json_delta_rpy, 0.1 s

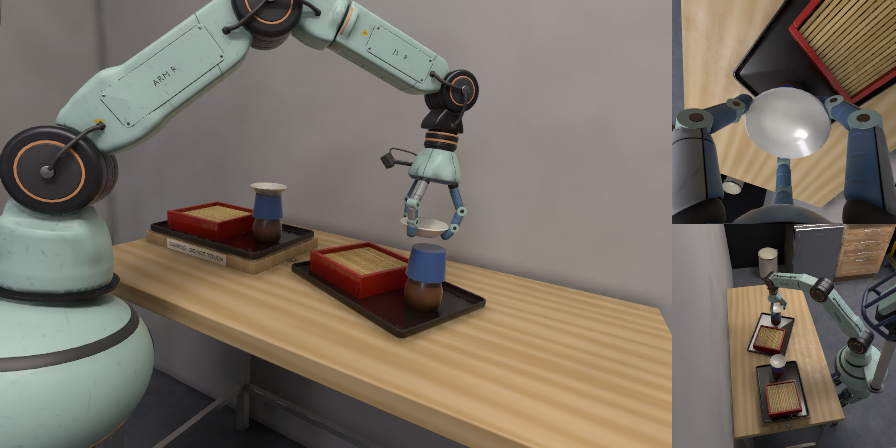R 432 -360 164, -13 2 -99, 99 -3 -13, 71, tips 0 -47 147, 36 21 147, -36 20 146. Base. Camera -282 -651 355, 80 55 -25, 58 -81 8

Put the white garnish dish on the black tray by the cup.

{"arm": {"position": {"x": 0.4, "y": -1.6, "z": -1.7}, "grip": 0.49}}
